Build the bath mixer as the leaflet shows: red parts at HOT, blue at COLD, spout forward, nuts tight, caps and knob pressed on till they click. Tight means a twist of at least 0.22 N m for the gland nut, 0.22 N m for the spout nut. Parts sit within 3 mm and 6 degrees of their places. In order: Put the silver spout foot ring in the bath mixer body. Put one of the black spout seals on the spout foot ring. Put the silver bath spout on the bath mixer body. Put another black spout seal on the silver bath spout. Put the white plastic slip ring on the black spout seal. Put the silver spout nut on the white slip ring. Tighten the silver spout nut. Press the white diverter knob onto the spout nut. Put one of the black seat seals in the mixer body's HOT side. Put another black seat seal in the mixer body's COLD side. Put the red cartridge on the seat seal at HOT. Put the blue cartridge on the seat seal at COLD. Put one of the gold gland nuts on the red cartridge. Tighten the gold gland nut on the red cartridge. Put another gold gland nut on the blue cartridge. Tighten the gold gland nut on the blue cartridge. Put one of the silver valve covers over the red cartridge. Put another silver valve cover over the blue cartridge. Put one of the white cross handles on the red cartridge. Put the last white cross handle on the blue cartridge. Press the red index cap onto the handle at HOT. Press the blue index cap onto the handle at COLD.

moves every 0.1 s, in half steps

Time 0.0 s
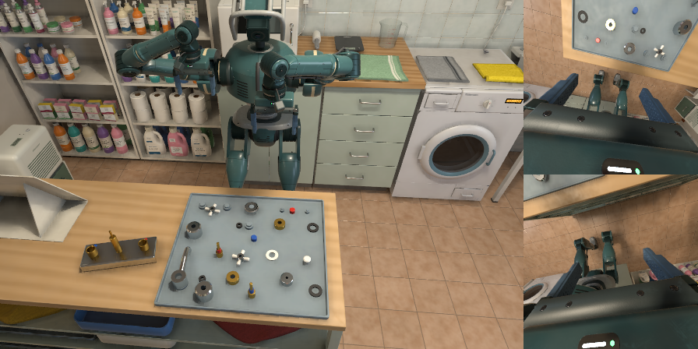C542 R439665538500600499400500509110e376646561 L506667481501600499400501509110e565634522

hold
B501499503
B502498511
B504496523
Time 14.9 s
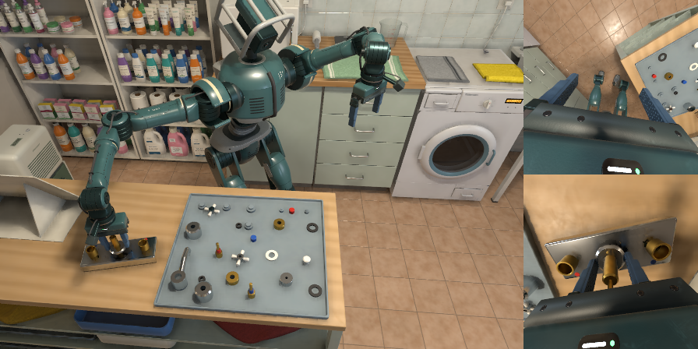C542 R381734423500600500401500483052e378670498 L578667497501600500423501436110e591634569

hold
hold
R500496500
R500476500
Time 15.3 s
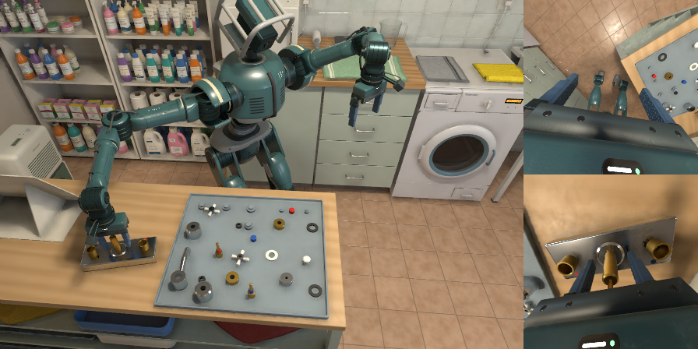C542 R381734423500600500401500483058e378670498 L578667497501600500423501436110e591634569

R500452500
R500424500
R500406500
R503398500
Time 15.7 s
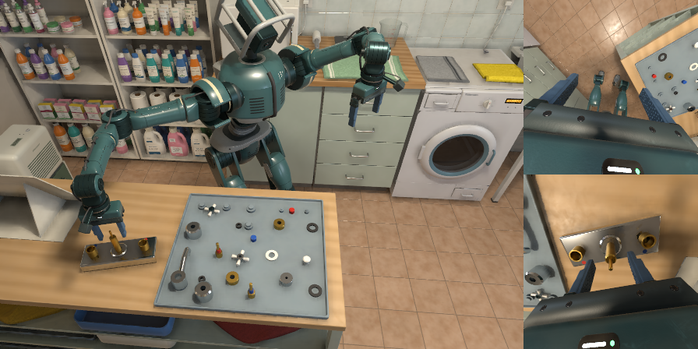C542 R381719423500600500401500483058e378669498 L578667497501600500423501436110e591633569

R513404503500498500500
R545442507502488501500e505504491
R581482513502480501500e502510494
R600506515500482500500
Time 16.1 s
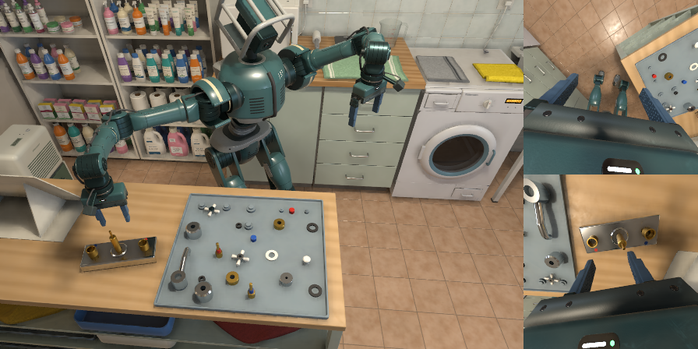C542 R388705424500600500402500478058e378670496 L578667497501600500423501436110e591634569

R603514518501486498500
R603516518501486498500
R604516516501484498500
R606514517501482498500
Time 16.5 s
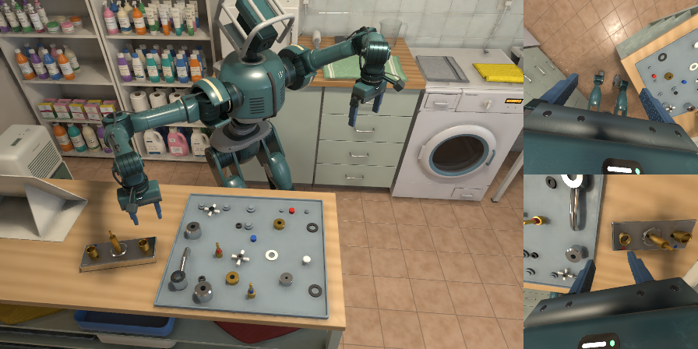C542 R414709428500600500406500465058e380670494 L578666497501600500423501436110e591633569

R603514518500482500500
R603514518500484500500
R604514516501484498500
R604514516501482498500
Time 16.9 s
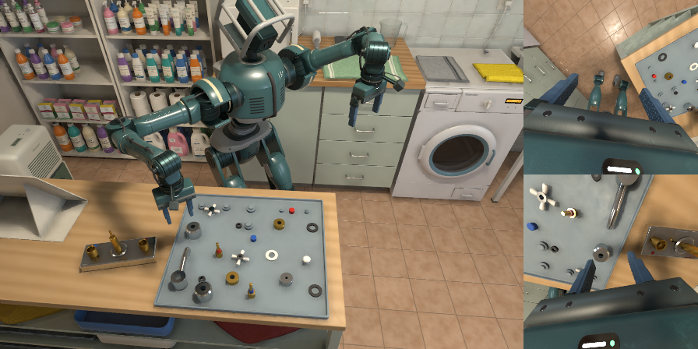C542 R434711432499600500411499454058e385671485 L578667497501600500423501436110e591633569

R603514518501482498500
R603514518500482500500
R602514516500482500500
R602514516501482498500
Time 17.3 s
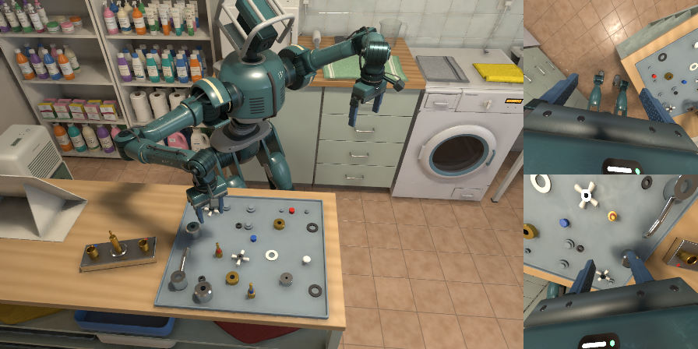C542 R459715436499600500419499441058e396673474 L578667497501600500423501436110e591633569

R604514516500484497500
R604514516498484499500e570508450
R602514516500482500500
R603512515500482500500
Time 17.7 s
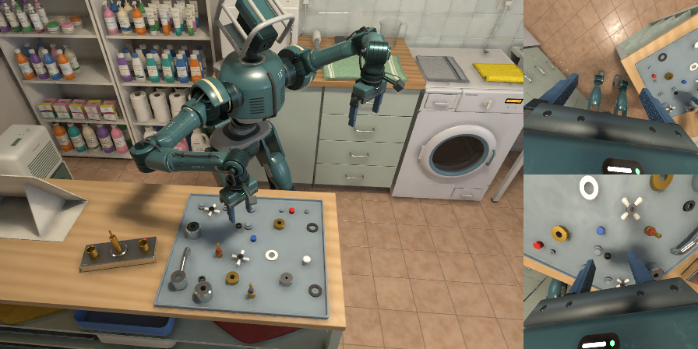C542 R479717440500600500426500433058e412676463 L578667497501600500423501436110e591634569

R604514516500482500500
R603514518501482498500
R602514516500484497500
R602514516498484499500
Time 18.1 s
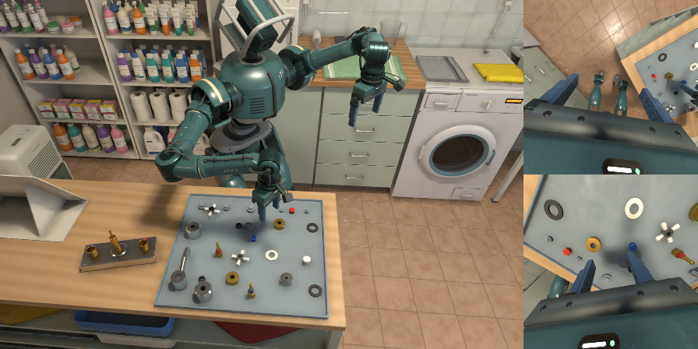C542 R502720443500600501436500423058e432679456 L578667497501600500423501436110e591634569

R604514516500482500500e597500487
R606514517500482500500
R602514516498482499500
R590522515500484497500
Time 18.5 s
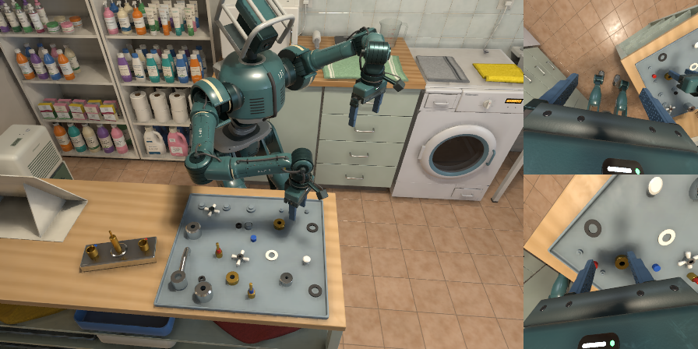C542 R525723447499600501447500415058e454679455 L578667497501600500423501436110e591634569

R575530511500488497500
R545532507498492499500
R519528502
R503518500
